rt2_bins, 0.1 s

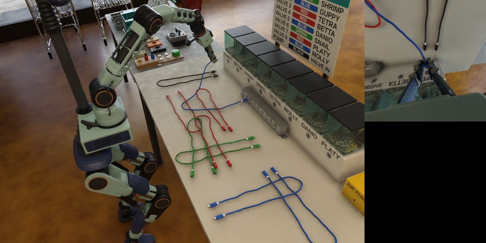R 650 244 125, 37 5 -93, -13 99 0, 13. Base. Camera 72 -1158 929, 19 75 -63, 94 -33 -10

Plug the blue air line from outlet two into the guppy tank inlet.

0 137 130 123 129 127 122 255 128 128 128
